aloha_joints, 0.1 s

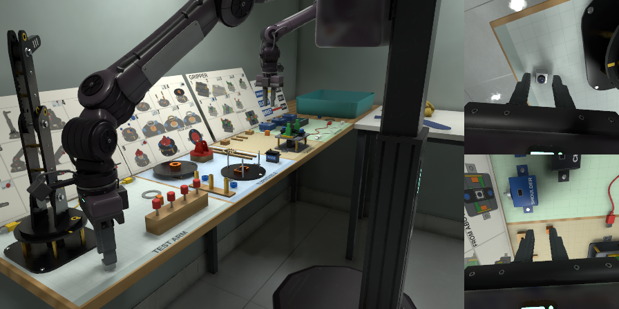R joints 89 52 -115 96 -64 -3 43, 467 -278 131, 0 0 -100, -100 0 0, 23. L joints 50 71 -120 31 -30 42 -33, 248 757 34, 0 0 -100, 93 -38 0, 34. Torso joints 831. Base. Camera -246 1094 387, 53 -79 -30, -84 -55 -1
[0.875, 1.242, -2.087, 0.545, -0.518, 0.733, -0.579, 0.31, 1.554, 0.907, -2.008, 1.676, -1.119, -0.061, 0.755, 0.21, 0.831, 0.000, 0.000, 0.000]

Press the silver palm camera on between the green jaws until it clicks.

[0.804, 1.202, -2.063, 0.491, -0.463, 0.751, -0.537, 0.31, 1.554, 0.907, -2.008, 1.677, -1.118, -0.061, 0.755, 0.21, 0.831, 0.000, 0.000, 0.000]
